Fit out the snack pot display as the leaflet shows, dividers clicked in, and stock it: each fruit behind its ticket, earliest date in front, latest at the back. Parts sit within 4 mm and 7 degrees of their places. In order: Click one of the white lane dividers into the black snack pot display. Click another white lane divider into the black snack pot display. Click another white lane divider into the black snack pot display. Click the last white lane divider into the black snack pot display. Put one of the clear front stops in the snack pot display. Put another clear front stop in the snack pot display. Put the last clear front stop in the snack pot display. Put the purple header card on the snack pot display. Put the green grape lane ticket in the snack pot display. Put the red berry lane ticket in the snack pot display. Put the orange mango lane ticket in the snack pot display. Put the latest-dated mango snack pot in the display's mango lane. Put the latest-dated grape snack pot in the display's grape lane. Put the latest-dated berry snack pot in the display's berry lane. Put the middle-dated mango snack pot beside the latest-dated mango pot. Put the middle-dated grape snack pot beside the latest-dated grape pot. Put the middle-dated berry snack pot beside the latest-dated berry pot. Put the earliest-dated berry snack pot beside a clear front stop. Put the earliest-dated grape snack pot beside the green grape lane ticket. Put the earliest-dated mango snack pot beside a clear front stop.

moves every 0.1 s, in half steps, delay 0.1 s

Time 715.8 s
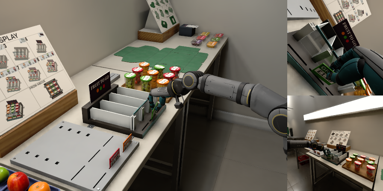C527 R514633491487594531413474542001t513530604i518543605m503545605e600596412

R500508503t501503500m501499500
R499508501501506501500
R497506503
R494504503
R493504501
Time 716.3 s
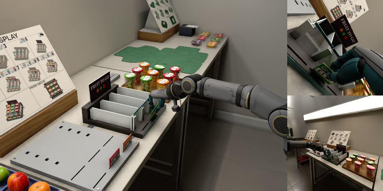C527 R514634491487594532416472547001t513531605i518543605m504545605e599596411

R492502503
R492502503
R494502503
R497504500
R500504497496498501500
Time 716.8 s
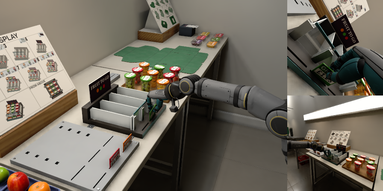C527 R513635492487594532416473547001t513531605i518543605m504545605e598597411

R500506497492498503500
R500506500486498506500
R499506504483498508500
R501506510480496511500
R501508513479496510500
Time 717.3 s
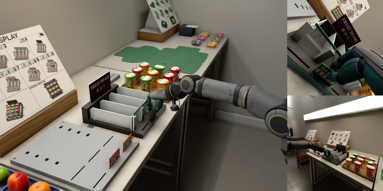C527 R512636491484596524416474548001t513531605i518543605m504545605e598597413

R503508514480496508500
R501506510
hold
R500502503499500501500
hold
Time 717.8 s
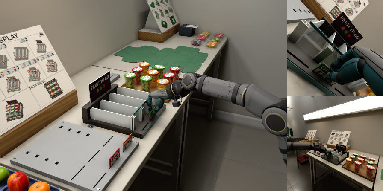C527 R512638493479597514416475549001t513531605i518543605m504545605e598599417

R500502500
hold
hold
R500500500508500514500
R501502499514500526500t500501500i500499500
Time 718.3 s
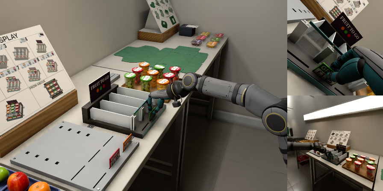C527 R512638493478597514417474549001t513531605i518543605m504545605e598599417

R504502499514500523500t500499500i500501500m500501500
Rt500499500i500501500m500502500
Rt500498500i500502500m500502500
Rt500497500i500503500m500503500
hold
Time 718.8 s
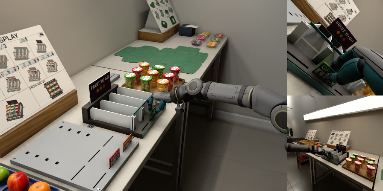C527 R513638493467592521420461546005t513529605i518545606m504547605e603596416

Rt500499500i500504500m500502500
Rt500501500
R500498500
R503490500
R503478497t500499500i500503500m500502500
